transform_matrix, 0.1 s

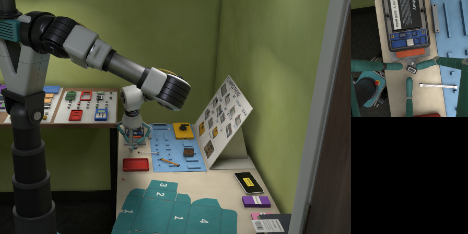R 400 -187 798, 26 17 -95, 6 -99 -16, 34, tips 0 -23 168, 20 12 167, -20 11 167. Base. Camera -912 -1261 1677, 77 50 -39, 56 -82 4
matrix: 0.964 0.059 0.259 0.400 0.015 -0.985 0.171 -0.187 0.266 -0.161 -0.951 0.798; gripper: 0.034; thumb: 0.000 -0.023 0.168; index: 0.020 0.012 0.167; middle: -0.020 0.011 0.167
base: 0.000 0.000 0.000

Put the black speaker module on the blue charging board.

matrix: 0.964 0.058 0.259 0.400 0.013 -0.985 0.171 -0.187 0.265 -0.161 -0.951 0.797; gripper: 0.030; thumb: 0.000 -0.020 0.168; index: 0.018 0.011 0.167; middle: -0.018 0.010 0.167
